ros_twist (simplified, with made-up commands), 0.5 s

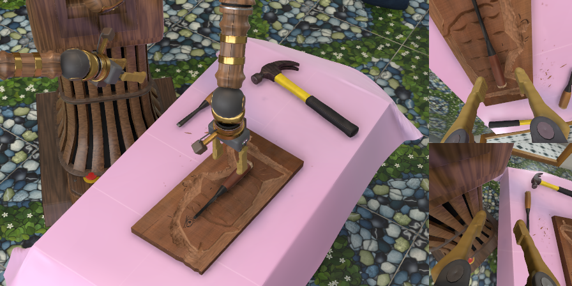R 208 62 144, -47 63 -62, 81 59 0, 55. L 506 257 102, -6 7 -100, -77 -64 0, 55. Camera 1546 -22 1386, -64 15 -75, 20 98 2

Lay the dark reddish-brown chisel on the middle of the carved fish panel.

right_twist: {linear: {x: 0.000, y: 0.000, z: 0.000}, angular: {x: 0.00, y: 0.00, z: 0.00}}
right_gripper: {position: 0.055}
left_twist: {linear: {x: -0.031, y: -0.015, z: 0.060}, angular: {x: 0.00, y: 0.00, z: 0.00}}
left_gripper: {position: 0.055}
